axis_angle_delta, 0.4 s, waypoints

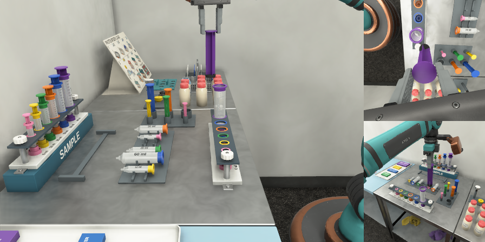R 526 -287 338, 0 -1 -100, 99 -13 0, 39. Camera 941 641 430, -29 -88 -36, -94 33 -4

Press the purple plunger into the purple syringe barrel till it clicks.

position: -1.2 4.4 -0.6; rotation: 0.06 0.03 1.00 7.6; gripper: 2.9
